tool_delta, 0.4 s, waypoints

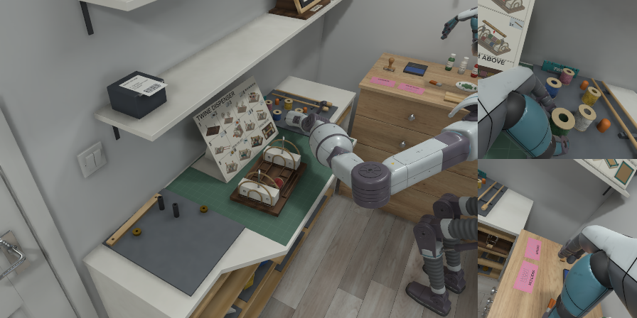R 1023 674 1712, 0 100 0, -69 0 72, 119, tips 21 -14 152, 30 130 154, 6 130 155. L 282 984 1510, 31 62 72, 92 0 -40, 20, tips 21 -29 153, 22 -86 154, 9 -54 80. Base. Camera 1034, 0 63 78, 100 1 0

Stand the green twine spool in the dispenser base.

R500500500t500500500i500500500 L497475407499476501486t501491498i501509498m500498498 B500500500
